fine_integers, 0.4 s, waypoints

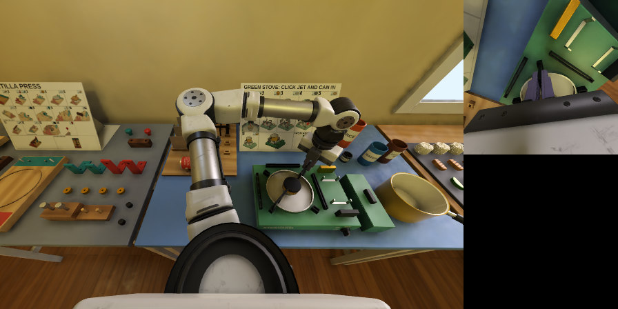R 576 -275 110, -1 0 -100, -71 -70 0, 6. Base. Head 0 50. Camera 247 0 567, 64 0 -77, 0 -100 0
57571,-27456,11014,28999,-12066,-98,559,0,0,0,13,8720

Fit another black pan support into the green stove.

57572,-27471,9779,29007,-12077,-87,2559,-11,-2,1,8,8718
